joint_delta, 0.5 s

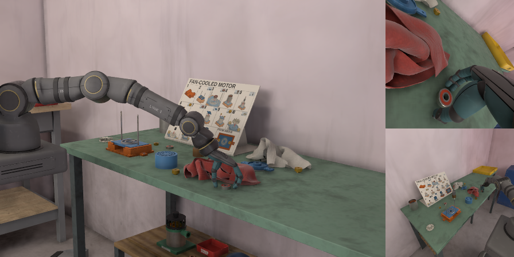R joints 44 74 -18 42 29 30 -16, 489 -498 13, -1 0 -100, 67 -74 -1, 45, tips 12 10 104, 20 68 105, 6 68 105. Torso joints 591. Base. Camera -517 -1427 463, 67 72 -20, 73 -68 1

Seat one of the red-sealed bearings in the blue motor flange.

R500500500500500500500485t500507500i500493500m499493500
